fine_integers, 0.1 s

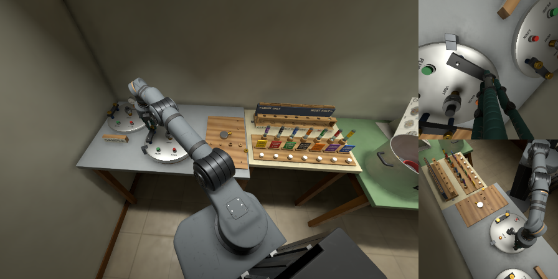R 779 118 109, 17 3 -99, 68 72 14, 25. Base. Head -28 51. Camera 7 133 833, 55 -29 -78, -47 -88 0
77860,11845,10943,11155,27764,1391,2501,0,0,0,-4895,8926

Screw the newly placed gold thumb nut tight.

77859,11859,10949,15153,25964,1700,1527,-2,-1,-1,-4892,8925
